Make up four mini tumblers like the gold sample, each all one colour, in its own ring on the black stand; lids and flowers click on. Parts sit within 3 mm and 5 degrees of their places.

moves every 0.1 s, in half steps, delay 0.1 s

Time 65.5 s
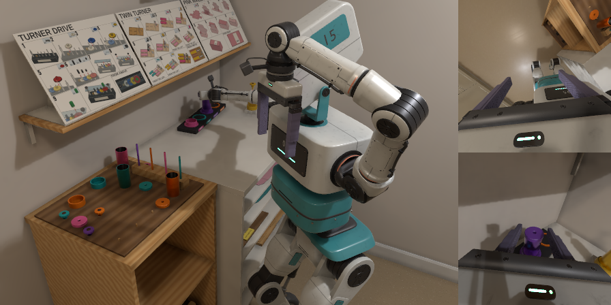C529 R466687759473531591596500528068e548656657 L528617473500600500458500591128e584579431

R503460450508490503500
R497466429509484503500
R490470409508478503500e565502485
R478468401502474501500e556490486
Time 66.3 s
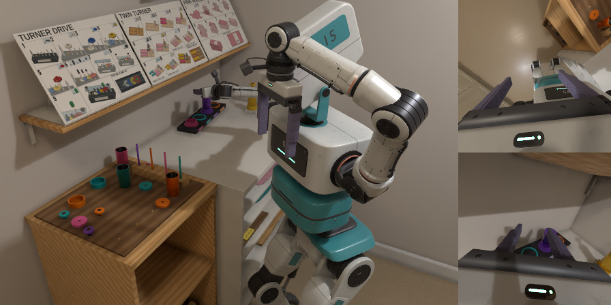C529 R459671724448532579584500554068e567647654 L528617472500600500458500591128e584579431

R449470404482474485508e489442502
R449474404482476485500e483456505
R448482401484476486500
R450490402489476490500
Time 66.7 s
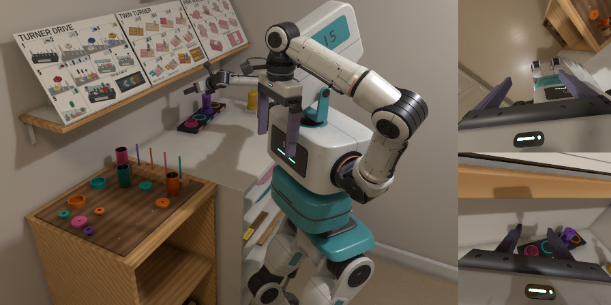C529 R449665702439548563572500569068e564637655 L528617472500600500458500591128e584579431

R450498400492476493500e470490506
R452502401495478496500e472498507
R452504401497482497500e461502509
R452504401497486497500
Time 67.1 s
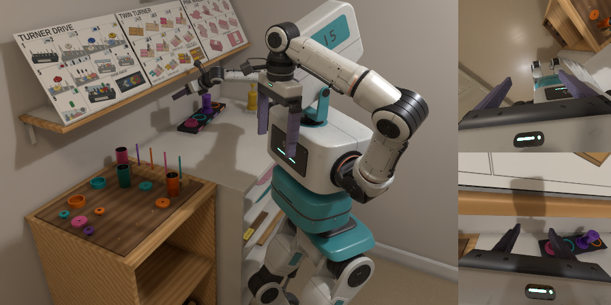C529 R438664680433554550559500580076e556635656 L528617472500600500458500591128e584579431

R452502402497490497500
R453500405
R453496405499498497500e413506505
R450496406497496497500e404514500
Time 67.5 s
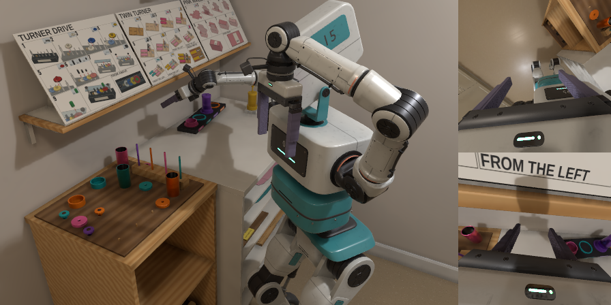C529 R428665658431557545555500584076e540635658 L528617472500600500458500591128e584579432

R445498409499494497500e404518496
R440500411500490500500
R436508412501486503500
R435516414502482505500
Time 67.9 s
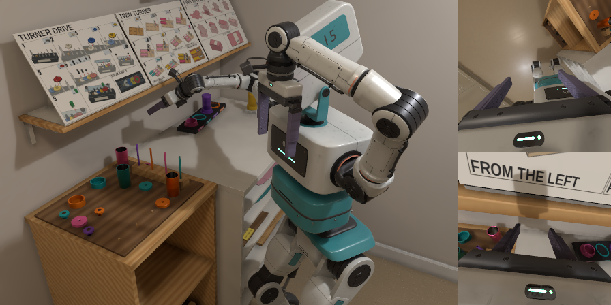C529 R415664638429558540549500587076e519639655 L528617473500600500458500591128e584579431

R437526414502482507500
R439534415502482507500
R442540418502484507500
R446544417502486505500
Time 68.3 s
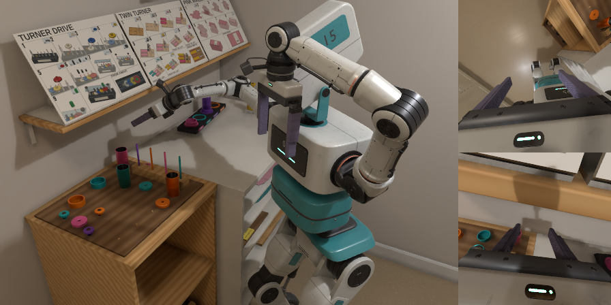C529 R401671619422554532538500593076e505644650 L528617472500600500458500591128e584579431

R448548418502488505500
R450552419501490503500
R451554421500492500500
R451554423498494495500e439530445
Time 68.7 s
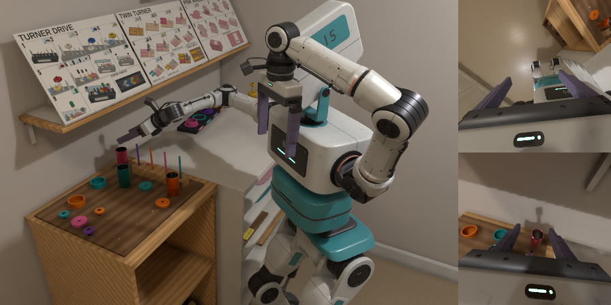C529 R390682601419552526530500595076e490652640 L528617472500600500458500591128e584579431

R451556423497494490500e442524441
R450558425493496483500e442526431
R450560431492498476500e442524422
R455556446493500472500
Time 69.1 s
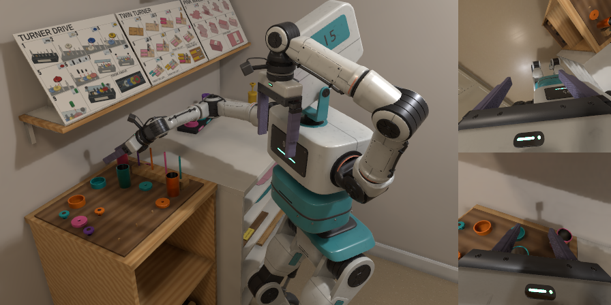C529 R379695584424561522527500596076e477658624 L528617472500600500458500591128e584579431

R463546460492502474500
R474536476493502478500
R481528487495500485500
R489520496496500492500
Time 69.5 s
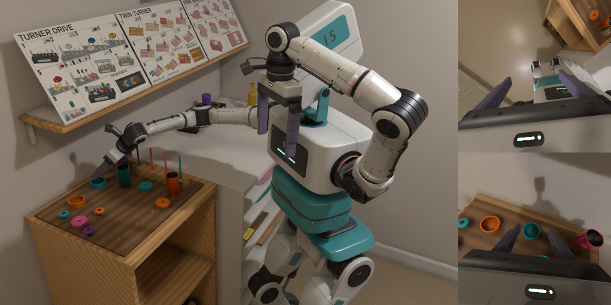C529 R371705576437575519529499596076e470659612 L528617472500600500458500591128e584579431

R494512500
R497506501
hold
hold
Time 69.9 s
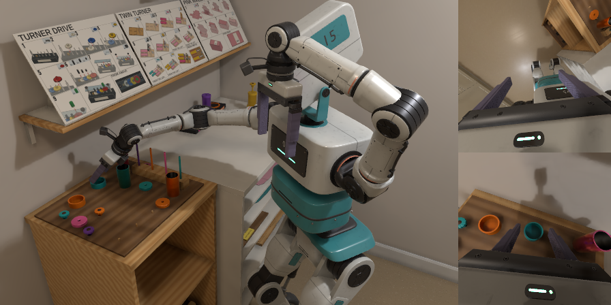C529 R370707576439577519529500596076e470659611 L528617472500600500458500591128e584579431

hold
R494510500
R489520502
R488526504
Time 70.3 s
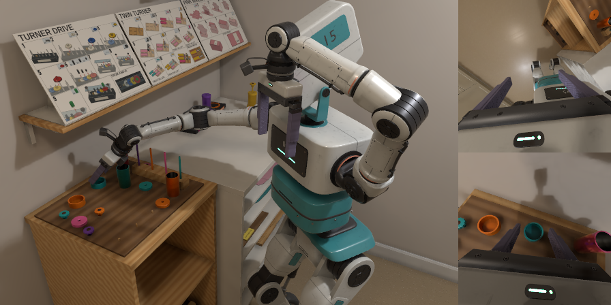C529 R369709576439577518529500596076e470660610 L528617472500600500458500591128e584579431

R490526503
R495520502
R497514501
hold
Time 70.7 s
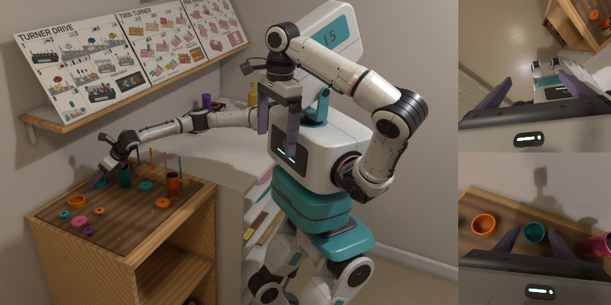C529 R367714577438577518529500596076e470662609 L528617472500600500458500591128e584579431

hold
R500500500500500500471
hold
hold
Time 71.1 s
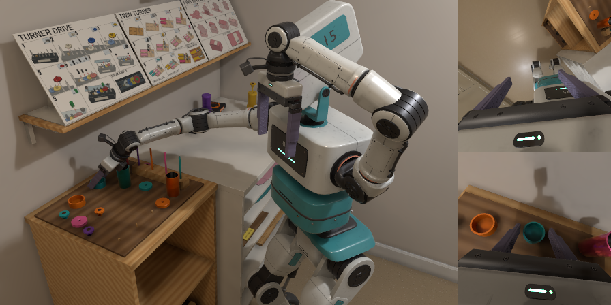C529 R367714577438577518529500596064e470662608 L528617472500600500458500591128e584579431

hold
hold
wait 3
R500482500
R500462500501500503500
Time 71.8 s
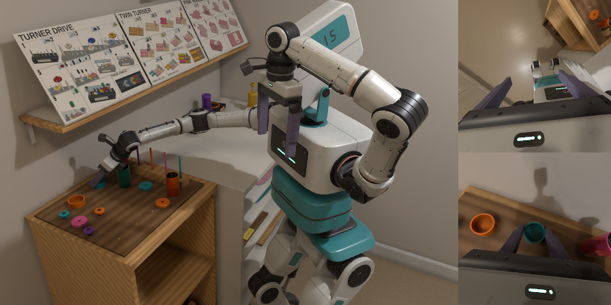C529 R367713577438577518529500596057e470661609 L528617472500600500458500591128e584579431

R501448503502500511500
R504442508505500521500
R509440512509500529500
R511440512510502533500
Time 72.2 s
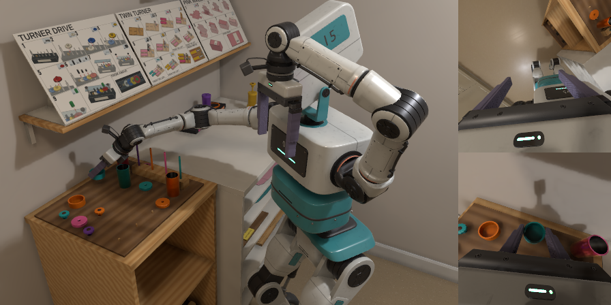C529 R368700578428566521528500596057e472659615 L528617473500600500458500591128e584579431

R515434518510504533500
R524428523511504529500
R532420528509506522500
R541414534505508515500
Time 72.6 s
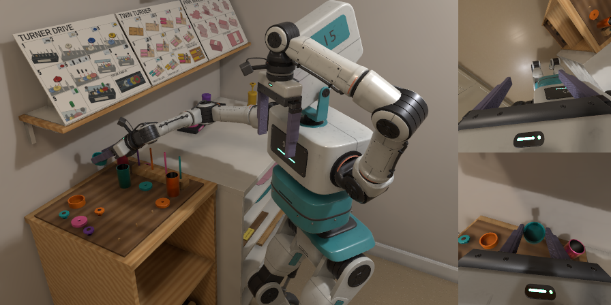C529 R374684583416547528531500595057e476658623 L528617473500600500458500591128e584579431

R546414537501508503500
R551420543498510493500
R556428552496510488500
R560440559494512487500
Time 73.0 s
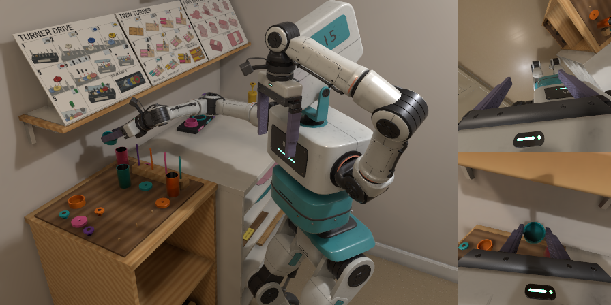C529 R383668591418547532537500593057e480653629 L528617472500600500458500591128e584579431

R560462570495512490500
R559482578498510493500
R559496586499508496500
R557504590499508497500
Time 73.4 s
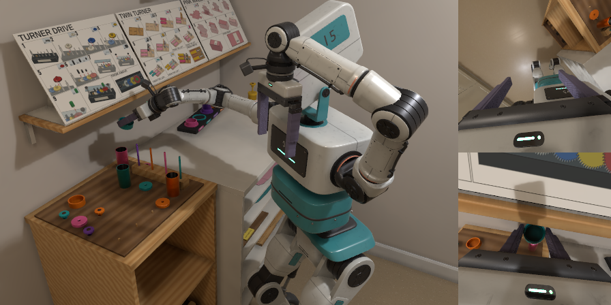C529 R396661607423553537544500590057e488648639 L528617472500600500458500591128e584579431

R557504590498506495500
R555500589498504493500
R553498591498504495500
R552498593497504497500e594482533
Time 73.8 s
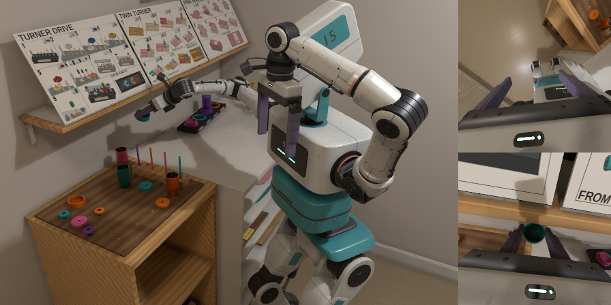C529 R410661630427556540548500588057e513641653 L528617472500600500458500591128e584579431

R550500594499506497500
R547502595502506501500
R545506596505508504500
R541508599504510508500e587496507
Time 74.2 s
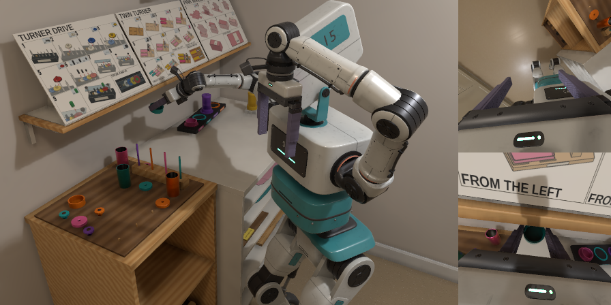C529 R421662651428555543552500586057e534637658 L528617472500600500458500591128e584579431

R537512600506510508500
R535516599507510509500
R535520599507512509500
R535524599507512509500e555508494
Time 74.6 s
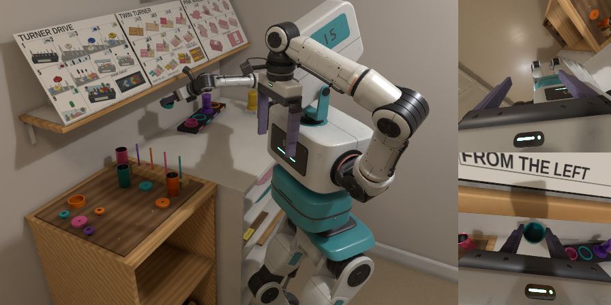C529 R429665673429547551558500581057e550637658 L528617472500600500458500591128e584578431

R538530596506512506500e547512493
R540536592502514505500e538516494
R543544587501514503500
R547552582501514498500
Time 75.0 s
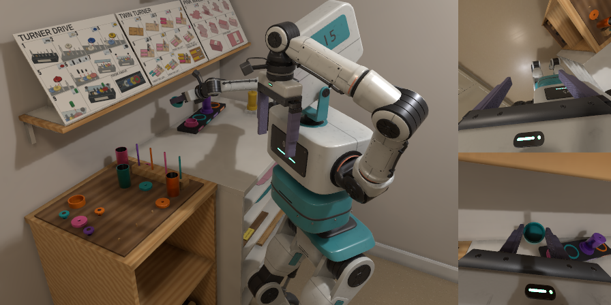C529 R438674694432543560566500575057e558640656 L528617473500600500458500591128e584579431

R551556577496514494500
R553560574492514493500e514506496
R554564570489514490500e507504498
R552566569484514486500e496490501
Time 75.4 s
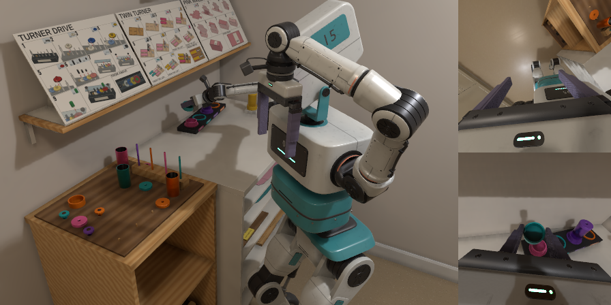C529 R447685709440548564573500569057e561641655 L528617472500600500458500591128e584579431

R550564569479514482500
R545560565478516479500
R538550556477514481500
R526538545478510484500e462492506
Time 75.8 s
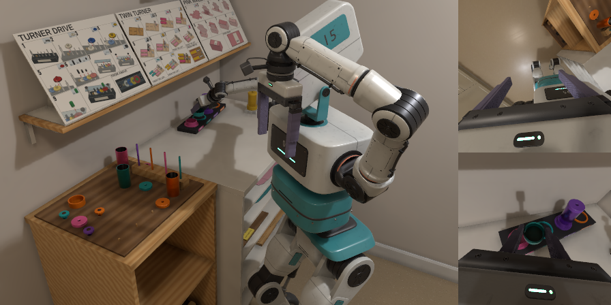C529 R459700725456568559580500559057e555635656 L528617472500600500458500591128e584579431

R518524532483508488500
R510516520488506492500
R504508512494504494500
R502504505497502497500
